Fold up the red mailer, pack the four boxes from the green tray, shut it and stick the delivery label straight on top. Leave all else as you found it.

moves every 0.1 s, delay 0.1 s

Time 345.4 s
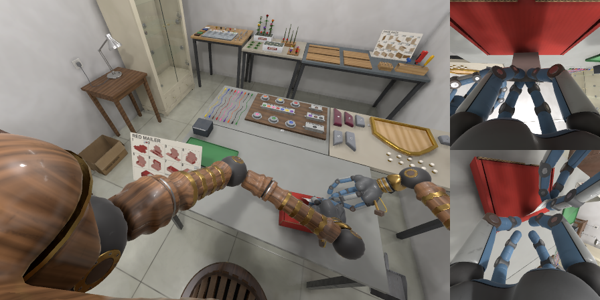C550 R627690343436577509464460584029t500476679i524500679m500525679r476500679e657615235 L603689336517564575421554472007t500520677i516502677m503492679r494504680e503628337

L496510487t499495498
L495512486t499495497
L495515486t499494497
L496516488t499495497
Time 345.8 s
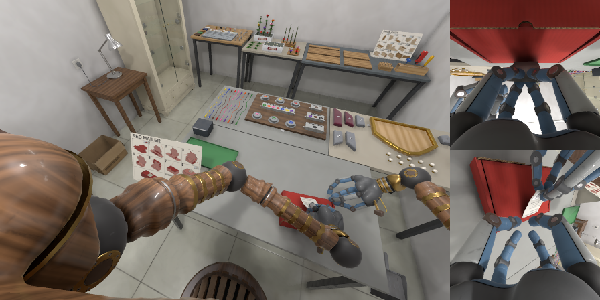C550 R627690343436577509464460584029t500476679i524500679m500525679r476500679e657615235 L602695330517564575421554472007t500520678i516502677m503492679r494504680e503632334

L497516490t499495497e503505492
L497516492t499495497e503504493
L498514495t499495498e502504494
L498513497t499495498
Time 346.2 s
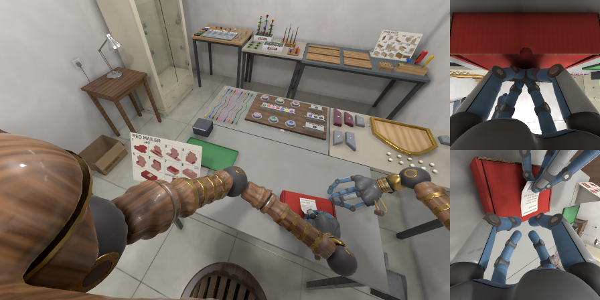C550 R627690343436577509464460584029t500476679i524500679m500525679r476500679e657615235 L601702327517564575421554472007t500520677i516502677m503492679r494504680e504634331

L498508498t499495498
L498503499t499495497
Lt499495497
Lt499495497i493498496
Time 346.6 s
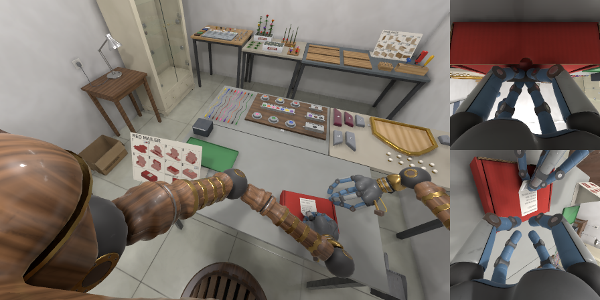C550 R627690343436577509464460584029t500476679i524500679m500525679r476500679e657615235 L601705327518564575421554472007t500519677i516502677m503492680r494503680e504635330

Lt499495498
R493501501 L498499500500501499500t499495498
R483503503 L497497500500502498500t499495498
R474505504 L497497500499503497500t499496497
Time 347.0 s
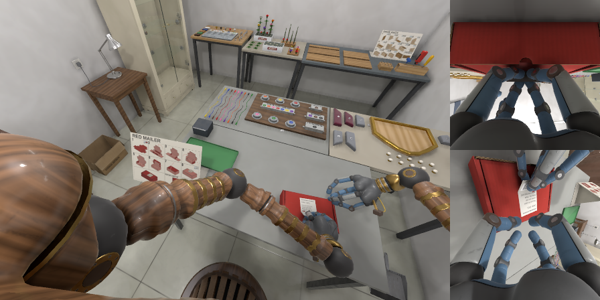C550 R624691344436577509464460584029t500476679i524500679m500525679r476500679e656616235 L600705327519564574421555473007t500519678i516502677m503492680r494503680e502635331

R470507504500501500500e495508504 L497498500499504497500t499496497
R468508504e495508505 L496500500499504497500t499496498
R468509503e494509505 L497501499500503498500t499496498
R470508502e493509505 L498501499t499496498
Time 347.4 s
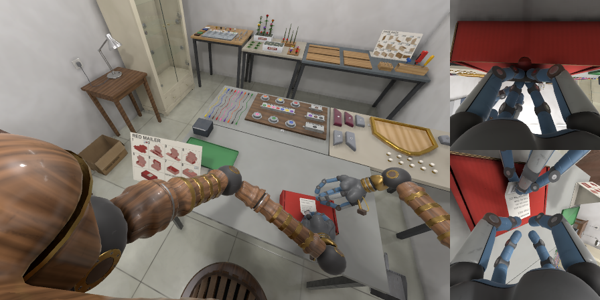C550 R611695346436577510465460585029t500476679i524500679m500525679r475500679e654619236 L600705327526564572422558477007t500519677i516502677m503492680r494503680e499635334

R475507501e494508505 L499500499500501499500t499496498
R481509497e495508502 Lt499496498
R489514491e495509495 Lt499496498
R495516489 Lt499496498
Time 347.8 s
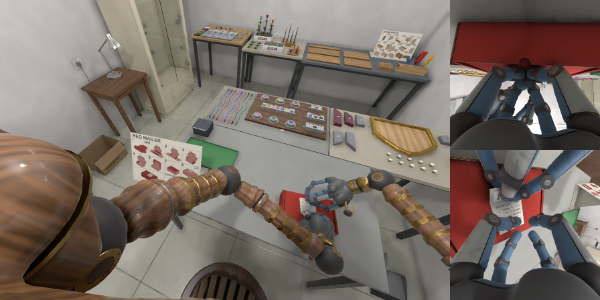C550 R603700344436577510465460585029t500476679i524500679m500525679r476500679e652623236 L600705327527564572422558477007t500519677i516502677m503492680r494503680e499636334

R498514492 Lt499496498
R498511496 Lt499496498
R498509498 Lt499496498
R498507499r497499502 Lt499496498
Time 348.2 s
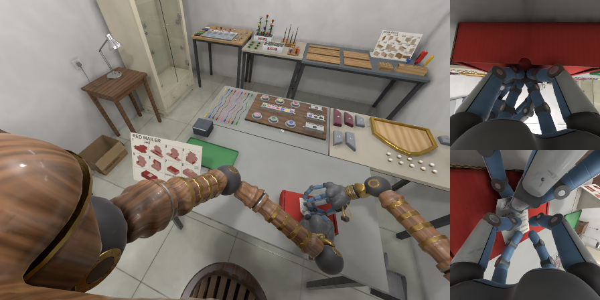C550 R603705343436576510465460584028t500477678i524500679m500525679r479502677e651626234 L600705327527564572422558477007t500519677i516502677m503492680r494503680e498636334

R498506500t500497502r495497503 Lt499496498
Rt500495503r493496504 Lt499496499
Rt500494503r492495504 Lt499496499i493498496
Rt500493504r491495505 Lt499496498
